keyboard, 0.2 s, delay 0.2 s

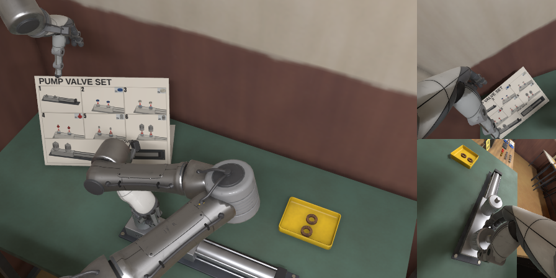R -197 1112 678, -23 96 17, 77 28 -57, 48, tips 14 20 134, 26 83 135, 6 84 135, -11 44 66. L -357 747 906, 0 100 0, -14 0 -99, 104, tips 9 10 133, 25 -112 135, 6 -113 135, -11 -113 131. Camera 1227, -1 76 65, 100 1 0

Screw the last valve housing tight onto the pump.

R> s1 e24 x15 ring 0 0 -1
